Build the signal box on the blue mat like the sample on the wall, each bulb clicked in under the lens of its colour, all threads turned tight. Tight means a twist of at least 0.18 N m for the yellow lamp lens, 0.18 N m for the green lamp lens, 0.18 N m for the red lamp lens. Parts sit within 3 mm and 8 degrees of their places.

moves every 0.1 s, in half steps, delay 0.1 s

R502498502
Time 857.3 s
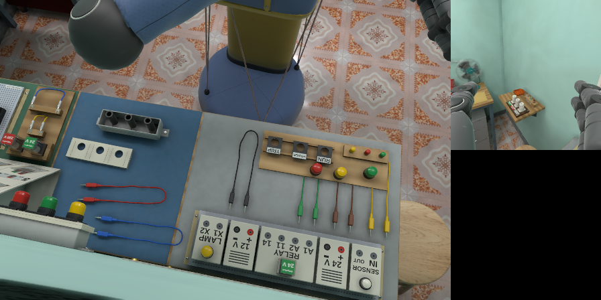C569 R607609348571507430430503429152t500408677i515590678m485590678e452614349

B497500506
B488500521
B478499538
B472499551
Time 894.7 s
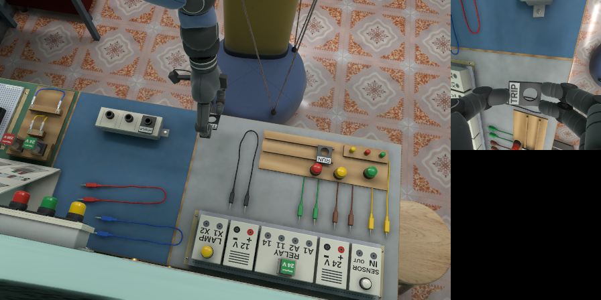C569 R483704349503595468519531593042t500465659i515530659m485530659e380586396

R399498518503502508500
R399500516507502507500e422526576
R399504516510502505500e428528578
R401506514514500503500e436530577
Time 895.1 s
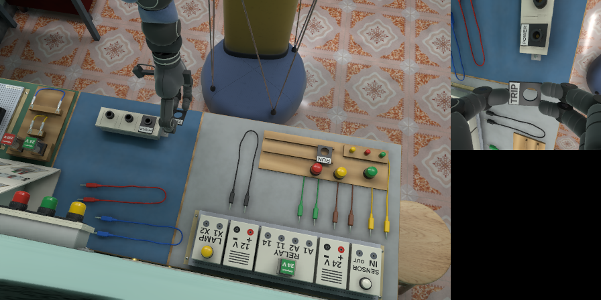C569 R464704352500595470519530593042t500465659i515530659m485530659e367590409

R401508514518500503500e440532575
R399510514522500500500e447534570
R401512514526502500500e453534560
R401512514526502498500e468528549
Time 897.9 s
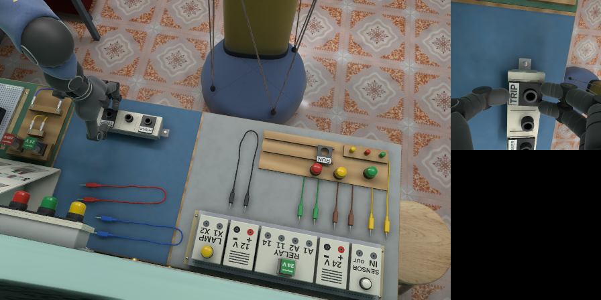C569 R416718359503600509519491598042t500465659i515530659m485530659e348605431

R502498502m500499500
Rt500501500i500499500
Rt500499501i500501500m500501500
Rt500498502i500502500m500502500
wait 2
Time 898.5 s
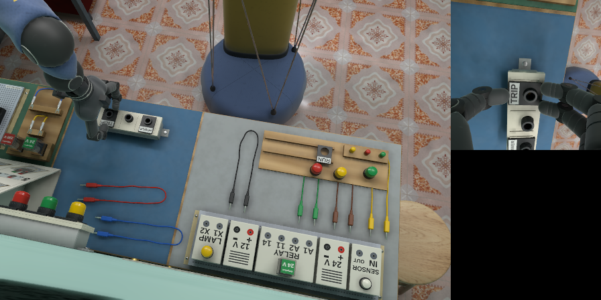C569 R416718359503600509519491598044t500464660i515531659m485531659e348605431

Rt500499501
R502498502
R502496502
hold
Rt500499501
hold
Rt500499500
R502494502t500503498i500499501m500499501
R506478502t500502498
R514462501496498500500t500503498i500498500m500498500e506470506
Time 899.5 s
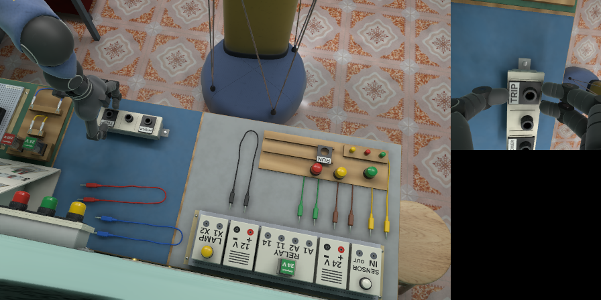C569 R416718359503600509519491598044t500465660i515532660m485532660e348605432

R540460499488488501500e512454503
R570464496480478504500t500504499i500497499m500497499e513464493
R592474497474472504500t500501500i500501500m500501500e519476480
R602480494472470504500m500501501e520482472
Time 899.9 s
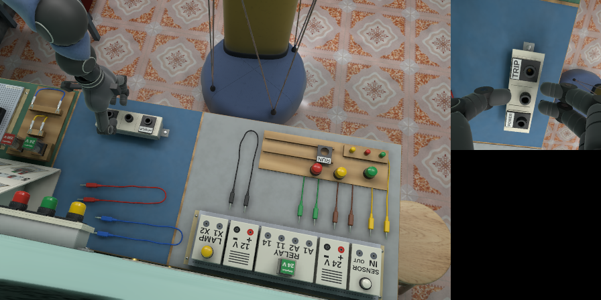C569 R429710358500600496506504600039t500468658i515529659m485529659e352595430

R606482494472470506500e527480460
R606486494472468506500e538474451
R610486491476468506500
R606490492480470506500
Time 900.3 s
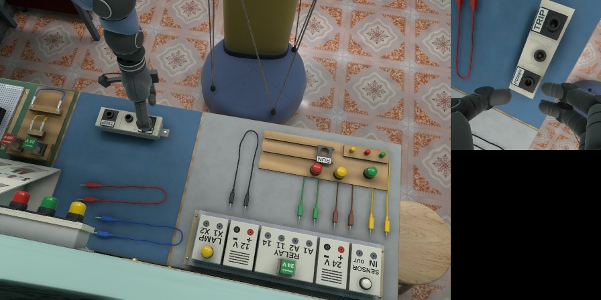C569 R448707356498598479485521597041t500467658i515531660m485531660e358590421

R608494491486468505500
R606498492490468505500e560498425
R606502492494468504500
R606504492496468504500
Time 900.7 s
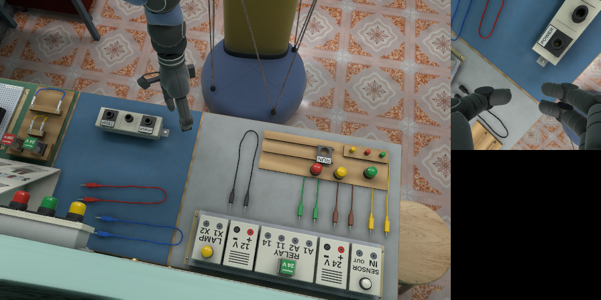C569 R474707353500595469460528587041t500467658i515531660m485531660e377585400

R608504491498468504500
R608504491498468502500e575498436
R606506490498468502500e576498442
R604504490498468502500e574502446
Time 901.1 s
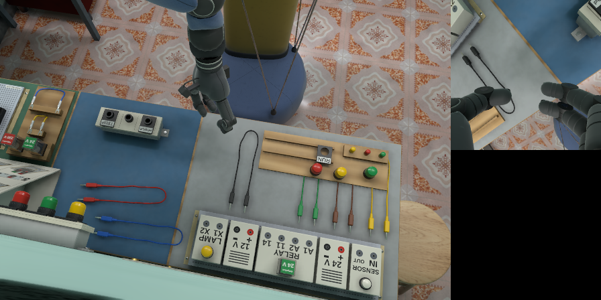C569 R494708351503595469442527577041t500467658i515531660m485531660e391584388

R606506492500468502500e576506448
R606504490498468502500e576506452
R604506490498470502500e577508456
R607506489498468502500
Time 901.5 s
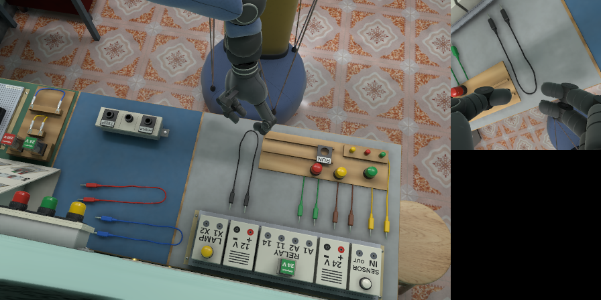C569 R519710349508595470423525559041t500467658i515531660m485531660e415583373

R607506489496468502500
R604506492496470502500
R604504492496470502500e578510468
R606504490496468502500e578510472
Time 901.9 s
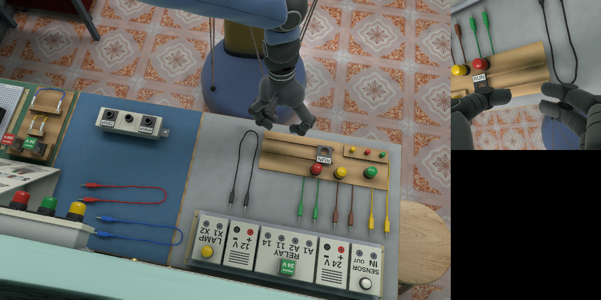C569 R538712347512595470412524542041t500467658i515531660m485531660e429585367

R604506490494468502500e578510476
R594506493494472502500
R576504494496478500500
R554502496498484500500
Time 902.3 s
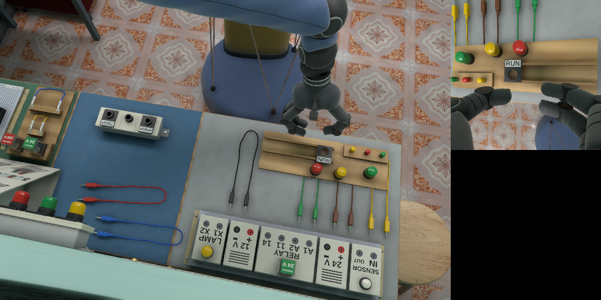C569 R560713344516594471405523521041t500467658i515531660m485531660e448586361

R526500498
R510498503
hold
hold
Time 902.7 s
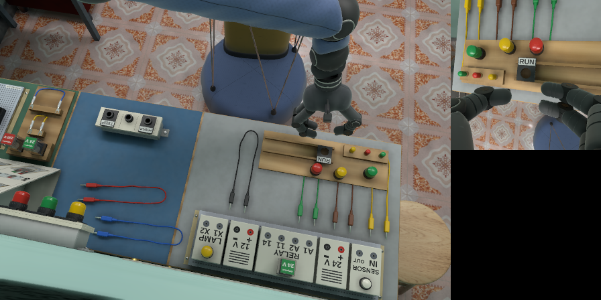C569 R565714344517594471404523516041t500467658i515531660m485531660e453587360

R505510486511500507500
R508522471523500514500
R509528465530500518500
R509528465530500518500
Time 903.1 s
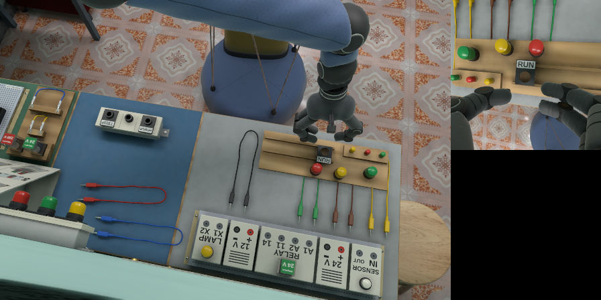C569 R565717340511598481403515518041t500467658i515531660m485531660e456589359

R507528465527500516500
R506530471521500512500
R503530484511500507500e535522491
R501524492
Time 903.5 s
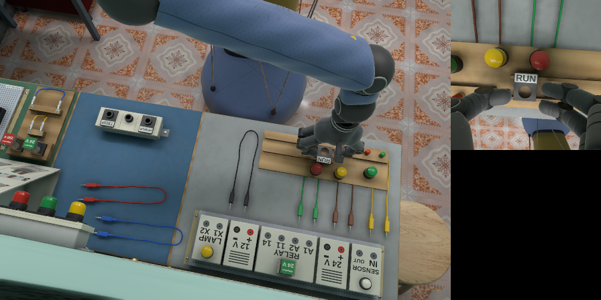C569 R566724333501600500402501519041t500467658i515531660m485531660e468595356

R502514498
hold
hold
hold
